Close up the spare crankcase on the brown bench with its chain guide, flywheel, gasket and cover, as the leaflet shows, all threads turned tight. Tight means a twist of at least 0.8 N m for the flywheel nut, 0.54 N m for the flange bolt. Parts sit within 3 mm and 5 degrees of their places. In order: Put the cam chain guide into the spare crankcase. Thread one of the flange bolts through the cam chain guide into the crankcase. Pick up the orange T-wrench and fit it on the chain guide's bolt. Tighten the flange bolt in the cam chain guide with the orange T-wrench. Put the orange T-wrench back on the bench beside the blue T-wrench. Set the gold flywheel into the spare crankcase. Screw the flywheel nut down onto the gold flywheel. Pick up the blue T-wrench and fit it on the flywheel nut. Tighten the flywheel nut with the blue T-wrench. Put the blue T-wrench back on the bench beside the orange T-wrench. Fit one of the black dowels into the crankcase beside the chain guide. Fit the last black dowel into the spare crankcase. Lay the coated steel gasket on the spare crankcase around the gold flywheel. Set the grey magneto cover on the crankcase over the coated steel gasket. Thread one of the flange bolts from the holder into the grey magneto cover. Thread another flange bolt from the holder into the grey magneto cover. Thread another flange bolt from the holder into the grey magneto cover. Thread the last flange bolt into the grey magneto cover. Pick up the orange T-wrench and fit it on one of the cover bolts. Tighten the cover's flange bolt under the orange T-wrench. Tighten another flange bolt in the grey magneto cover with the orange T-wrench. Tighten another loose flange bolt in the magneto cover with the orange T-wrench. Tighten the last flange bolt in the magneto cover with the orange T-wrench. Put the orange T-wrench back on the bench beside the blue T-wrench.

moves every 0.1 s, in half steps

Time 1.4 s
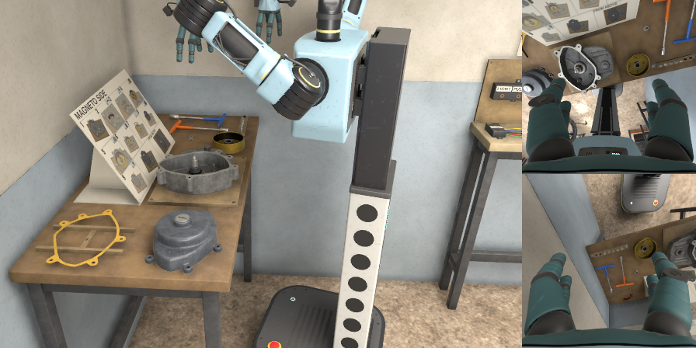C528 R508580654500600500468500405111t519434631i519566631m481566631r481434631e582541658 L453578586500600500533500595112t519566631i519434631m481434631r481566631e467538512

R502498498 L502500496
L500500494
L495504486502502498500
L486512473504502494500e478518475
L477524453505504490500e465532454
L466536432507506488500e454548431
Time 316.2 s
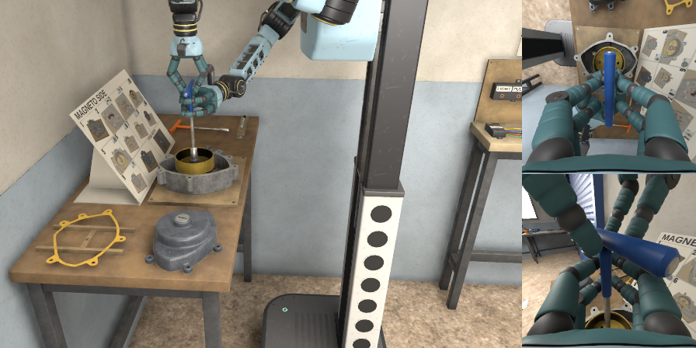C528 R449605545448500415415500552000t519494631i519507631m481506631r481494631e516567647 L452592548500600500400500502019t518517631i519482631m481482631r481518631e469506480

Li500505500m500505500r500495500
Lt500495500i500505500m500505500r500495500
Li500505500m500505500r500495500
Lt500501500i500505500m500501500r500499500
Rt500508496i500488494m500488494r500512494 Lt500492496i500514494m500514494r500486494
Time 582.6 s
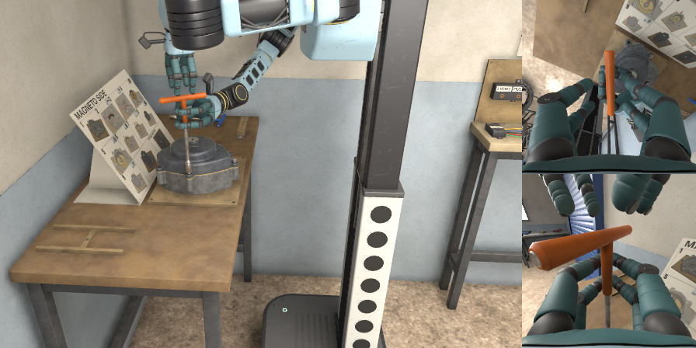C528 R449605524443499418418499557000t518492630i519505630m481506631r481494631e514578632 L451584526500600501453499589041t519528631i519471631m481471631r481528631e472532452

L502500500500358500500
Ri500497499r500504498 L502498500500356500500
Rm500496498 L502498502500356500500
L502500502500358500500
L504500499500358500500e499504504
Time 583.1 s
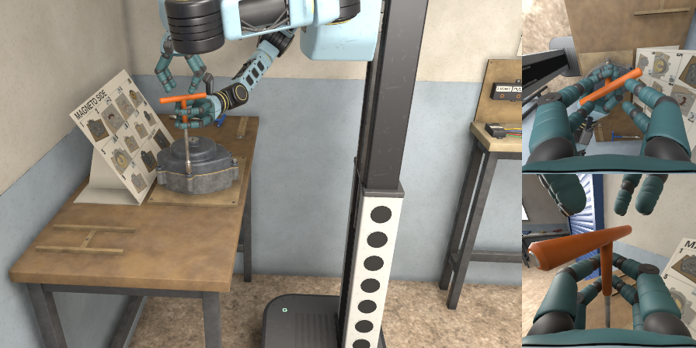C528 R449605524443499418418499557000t518492630i519505630m481506631r481493631e514578632 L451584526499600501400499504041t519528631i519471631m481471631r481528631e472533452

L504500499500358498500
Rt500502500 L504498499500358500500
L502498500500358500500
Rm500497498 L502498500500358500500
L502500500500358500500
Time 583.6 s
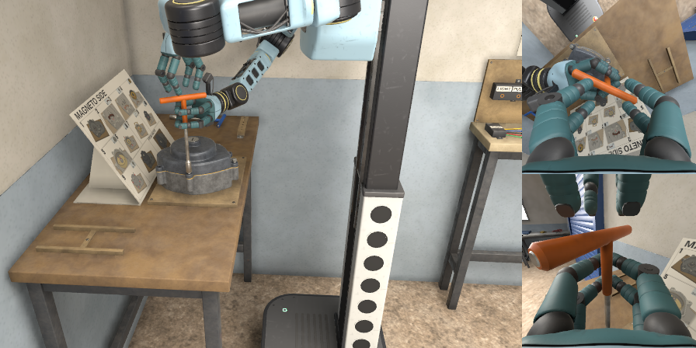C528 R449605524443499418418499557000t518492631i519505630m481506630r481493631e514578632 L451584526499600499446499416041t519528631i519471631m481471631r481528631e472535453

Ri500496498 L502500500500382500500
L502500502500426500500
hold
Rr500503498
Ri500496499
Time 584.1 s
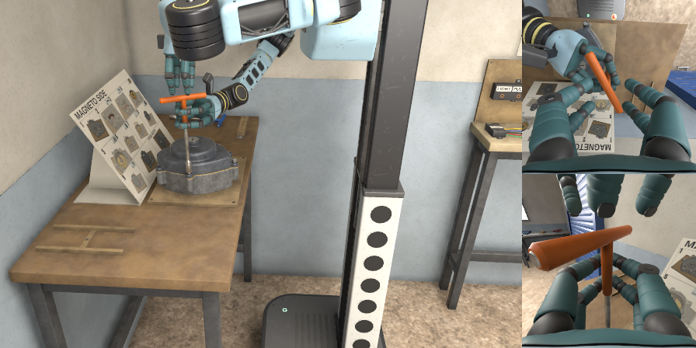C528 R449605524443499418418499557000t518492631i519505630m481507630r481494631e514578632 L451585526500600499497499400041t519528631i519471631m481471631r481528631e472536454

hold
hold
hold
R502500500
R502500498
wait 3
L504508501
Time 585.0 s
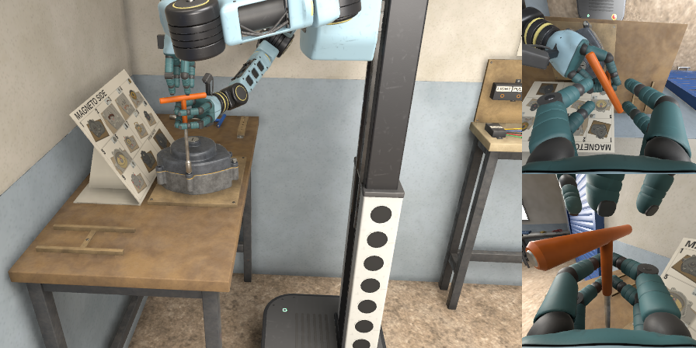C528 R448605524443499418418499557000t518492631i519505631m481506630r481493630e514578632 L451585526500600499497499400041t519528631i519471631m481471631r481528631e472536454

L505518505e498500502
L505526505
L505528503
L502524500
L502518500t500496500i500505500m500504500r500496500
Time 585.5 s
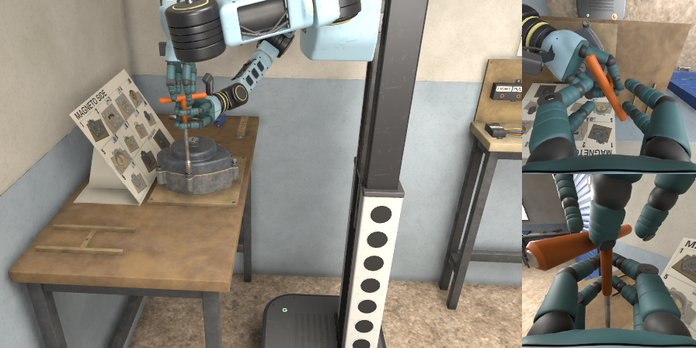C528 R449605524443499418418499557000t518492631i519505631m481506630r481493630e514578632 L451589527500600499497499400041t519528631i519471631m481471631r481528631e472537454

L502510500
Lt500496500i500505500m500504500
Lt500496500i500505500m500504500r500496500
Lt500496501i500505500m500504501
Lt500496501i500505500m500504501r500496501
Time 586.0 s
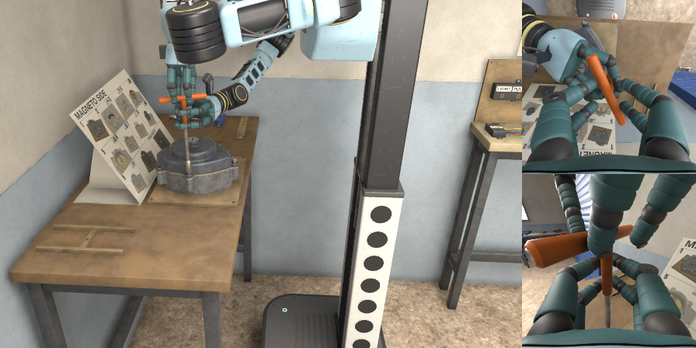C528 R449605524443499418418499557000t518492631i519505631m481506630r481493630e514578632 L451591527500600499497499400029t519522631i519477631m481477631r481523631e472538454

Lt500496500i500505500m500504500r500496500
Lt500495500i500505500m500506500r500496500
Ri500497498 Lt500494500i500506500m500506500r500495500
Lt500495500i500501500m500505500r500495500
Lt500495500m500506500r500495500
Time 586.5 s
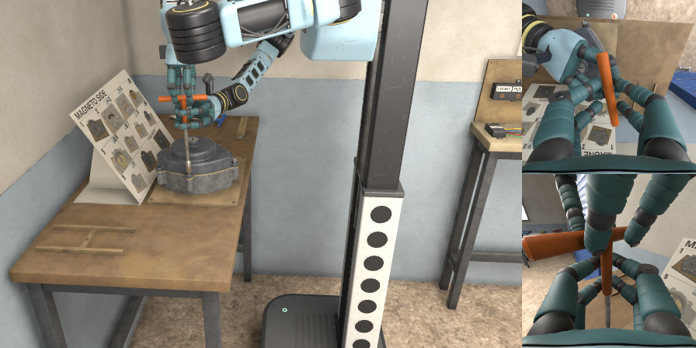C528 R448605524443499418418499557000t518492631i519505631m481506630r481493630e514578632 L451591527500600499497499400017t519516631i519483631m481483631r481519631e472538454

Lt500495500m500506500r500495500
Lt500495500m500506500r500499500
Lt500495500m500506500r500501500
Lt500497499i500506498m500505498r500495498
Lt500492496i500515495m500513494r500484494
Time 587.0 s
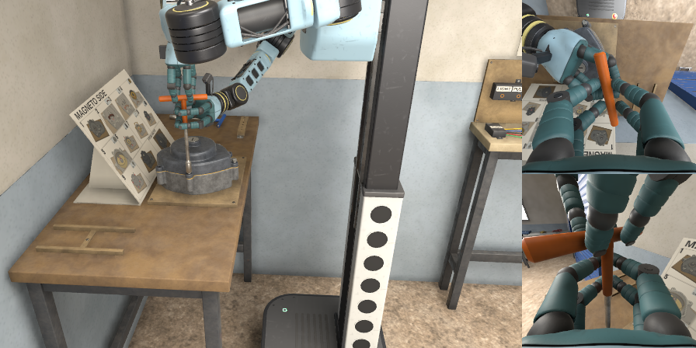C528 R449605524443499418418499557000t518492631i519505630m481506630r481493630e514578632 L451591527500600499497499400012t519510632i519481632m481489632r481517631e472538454

Lt500487493i500524490m500521489r500475489
Lt500485492i500525489m500524487r500474488
L502500500500506500500
L504500499500546500500r500476488
L503500497500590500500
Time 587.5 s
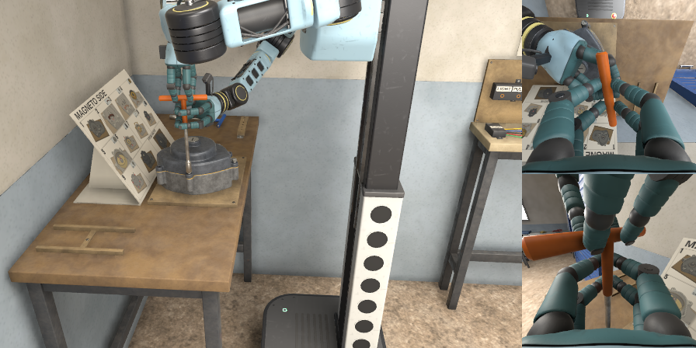C528 R449605524443499418418499557000t518492631i519505630m481506630r481493630e514578632 L451591527500600499490499401008t519508630i519484631m481489631r481514631e472538454

L503500497500624500500
L502500498500638500500
Ri500496499 L502500498500642500500
L502500498500642500500
L502500498500642500500
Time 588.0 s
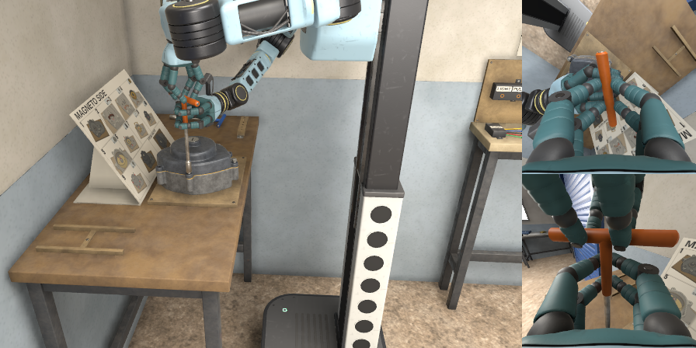C528 R449605524443499418418499557000t518492631i519505631m481506630r481493630e514578632 L451591526499600500412499452008t519508630i519484631m481489631r481514631e473536453

Ri500496498 L502500498500642500500
L502500498500644500500
L504500499500644500500
L502500500500644502500e498486500
L502500500500642502500
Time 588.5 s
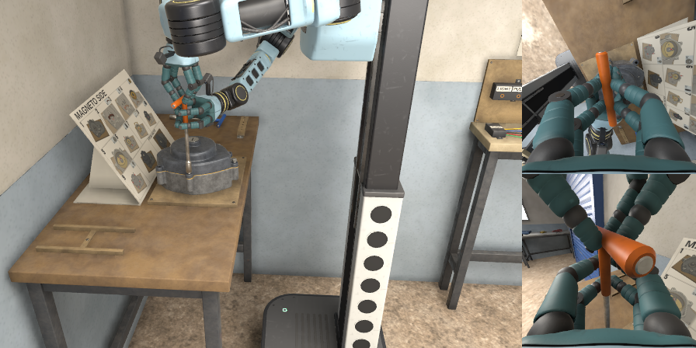C528 R449605524443499418418499557000t518492631i519505630m481506630r481493630e514578632 L451591526500600501415499552008t519508630i519484631m481489631r481514631e472534452

L502500500500642502500
L502500500500642500500
Rt500508496i500488494m500488494r500512494 L502500500500642500500
Rt500514493i500480488m500480489r500521488 L502500500500642500500
Rt500515492i500478486m500478487r500524486 L502500500500642502500
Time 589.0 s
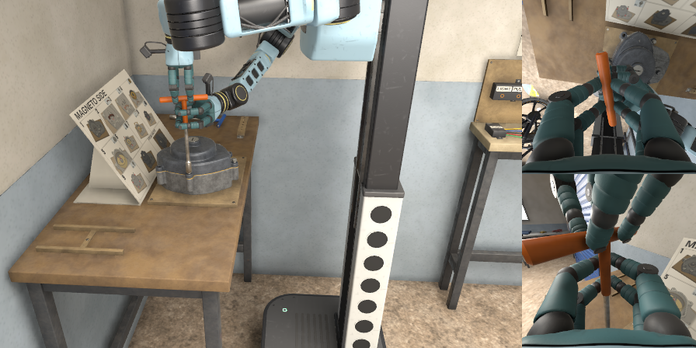C528 R449605524443499418418499557000t518492630i519504630m481505629r481494630e514578632 L451591526501600501491499600008t519509630i519484631m481489631r481514631e472532452

Ri500479487m500478488r500523487 L504500499500644500500
Ri500479487r500523487 L504500499500644500500
Rr500524487 L502500500500642500500
L502500500500642500500t500487493m500524486
Rm500478487 L502500500500642500500e497488505
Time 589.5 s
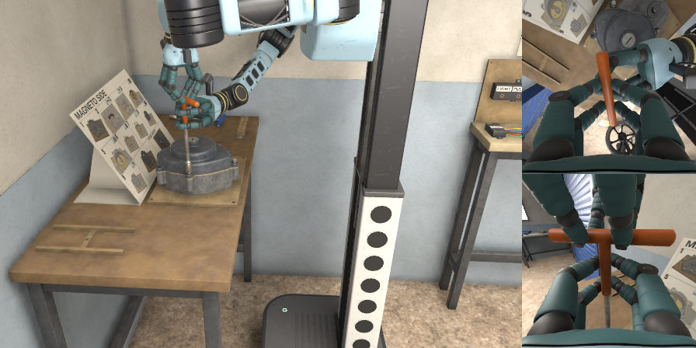C528 R448605524443499418418499557000t518493630i519503630m481504630r481494631e514578632 L451591526501600500588499548008t519509630i519484631m481490631r481514631e472531453

Rt500515493i500478487m500477487r500525486 L502500500500642500500
L502500500500642500500
L502500500500644500500
L502500500500644500500
L502500500500644500500
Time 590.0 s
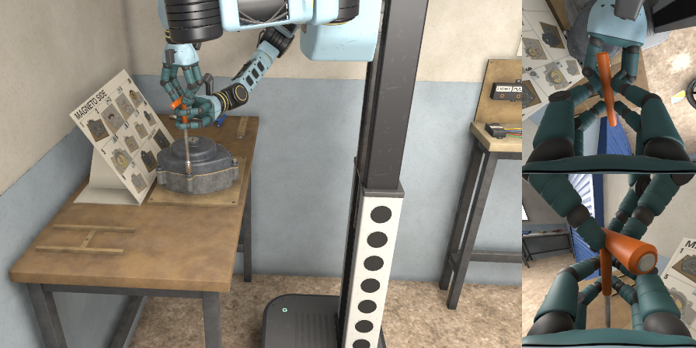C528 R448605524443499418418499557000t518493630i519503630m481504630r481494631e514578632 L451591526500600500586500448008t519509630i519484631m481490631r481514631e472530453

L504500499500634500500
L504500499500596500500
Lt500490495i500518492m500519490r500482492
L502498500498518500500t500496499i500506498m500507498r500494498
Lt500501500i500499500m500499500r500501500
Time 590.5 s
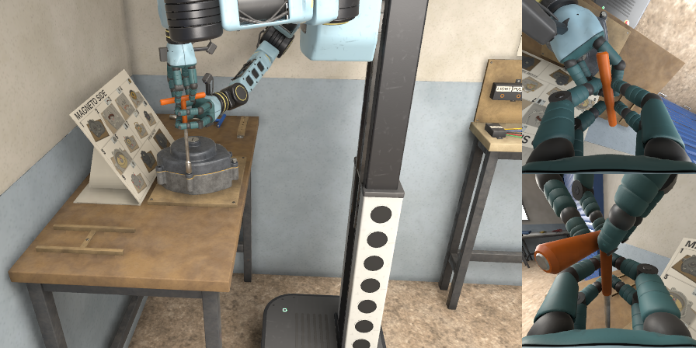C528 R449605524443499418418499557000t518493630i519503630m481504631r481494631e514578632 L451591526500600500539500408009t519509630i519484631m481489631r481514631e472529453

Lt500503500i500497500m500497500r500503500
Lt500505500i500495500m500495500r500505500
Lt500509500i500494500m500492499r500507500
Lr500503500
Li500499500m500496500
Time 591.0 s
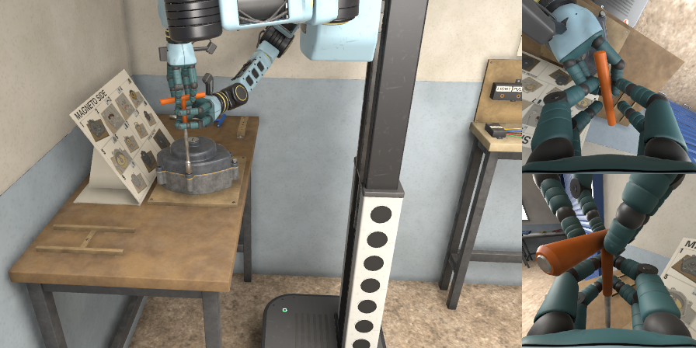C528 R448605524443499418418499557000t518493630i519503630m481504631r481494631e514578632 L451591526500600499538499408025t519518631i519477631m481482631r481521631e471529453

Li500503500m500499500r500499500
L502498500
L502492500r500499500
L502474500
Rt500512494i500482489m500481489r500521488 L504458499500492500500
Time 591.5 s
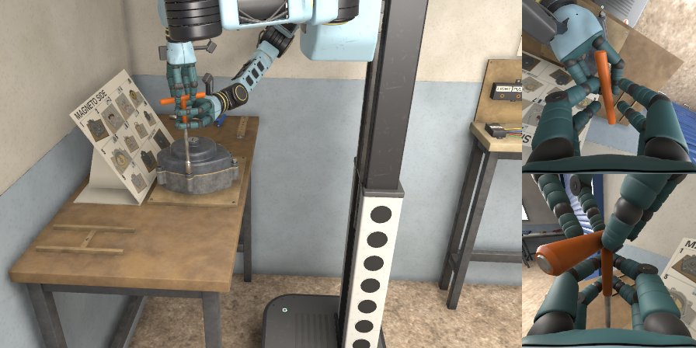C528 R448605524443499418418499557000t518493630i519503630m481504631r481494631e514578632 L451590526500600499538499408024t519520631i519480631m481480631r481520631e472529453

Rt500505498i500491496m500490495r500511495 L504462499500456500500
Rt500501500i500498499m500497498r500504498 L502476500500414500500
Rt500500499m500497498 L502490500500384500500e500496500
Rt500501499i500498498 L502496500500372500500e498496502
Rm500496498 L502500500502368500500
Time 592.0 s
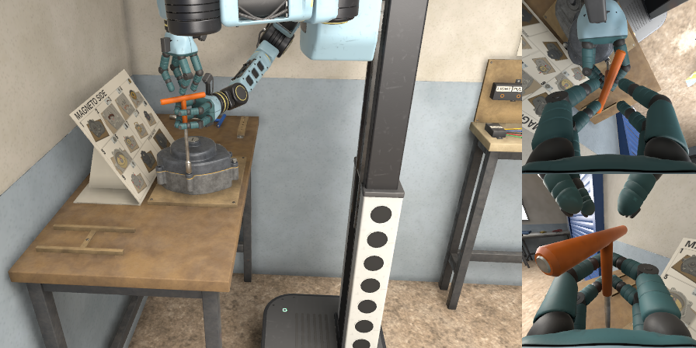C528 R449605524443499418418499557000t518492630i519505631m481506631r481494631e514578632 L451585526500600499577499436023t519520631i519480631m481480631r481520631e472527453

L502500500502366500500
Rm500496498r500504498 L502498500500366500500
Ri500497499 L504498499500366500500
L504500499500366500500
L502500500500366500500
